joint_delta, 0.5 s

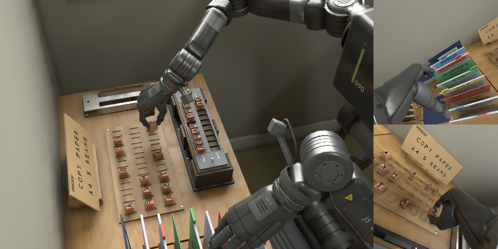R joints 75 57 -86 98 -133 59 -119, 554 -308 69, 0 -1 -100, 99 -15 0, 6, tips 15 32 124, 16 61 125, 7 44 65, -10 41 58, -21 40 52. L joints 78 37 -40 97 52 -105 37, 551 229 324, -1 0 -100, -100 0 1, 96, tips 15 12 123, 21 -106 124, 4 -106 125, -13 -107 122, -28 -104 102. Torso joints 282. Base. Camera 777 508 1015, -25 -61 -75, -93 37 1

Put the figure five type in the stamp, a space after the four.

R547590533709529629558494t501513496i501488496m500500499r499501499l500502498
